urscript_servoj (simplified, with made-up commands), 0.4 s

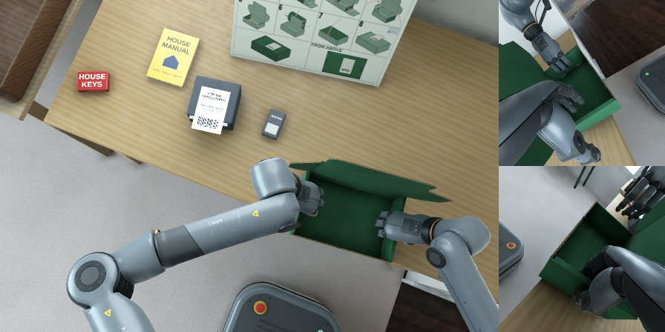R joints 33 36 -46 94 71 -71 -50, 514 -79 804, 1 -12 -99, -8 99 -12, 3, tips 16 37 122, 24 57 123, 6 58 122, -14 59 119. L joints 30 63 -43 117 78 -68 -32, 483 190 889, -3 22 -98, -16 96 22, 76, tips 16 -2 124, 28 -97 124, 6 -91 125, -17 -92 121. Torso joints 689. Base. Camera 378 253 1888, 15 6 -99, 37 -93 0
right: servoj([0.5741, 0.6268, -0.8095, 1.6380, 1.2336, -1.2310, -0.8767])
right: rq_move(246)
right: set_thumb([0.016, 0.037, 0.122])
right: set_index([0.024, 0.057, 0.123])
right: set_middle([0.006, 0.058, 0.122])
right: set_ring([-0.014, 0.059, 0.119])
left: servoj([0.5227, 1.1033, -0.7450, 2.0336, 1.3642, -1.1921, -0.5661])
left: rq_move(54)
left: set_thumb([0.016, -0.002, 0.124])
left: set_index([0.028, -0.097, 0.124])
left: set_middle([0.006, -0.091, 0.125])
left: set_ring([-0.017, -0.092, 0.121])
set_torso([0.689])
set_base([0.000, 0.000, 0.0000])

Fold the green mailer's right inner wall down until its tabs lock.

right: servoj([0.6104, 0.5819, -0.8180, 1.5510, 1.2258, -1.2186, -0.8687])
right: rq_move(254)
right: set_thumb([0.022, 0.069, 0.105])
right: set_index([0.023, 0.041, 0.116])
right: set_middle([0.006, 0.049, 0.119])
right: set_ring([-0.014, 0.057, 0.119])
left: servoj([0.4238, 1.1226, -0.6809, 2.0546, 1.2565, -1.0332, -0.3380])
left: set_thumb([0.017, -0.001, 0.124])
left: set_index([0.028, -0.093, 0.125])
left: set_middle([0.006, -0.092, 0.125])
left: set_ring([-0.017, -0.093, 0.121])
set_base([0.000, 0.000, -0.0002])
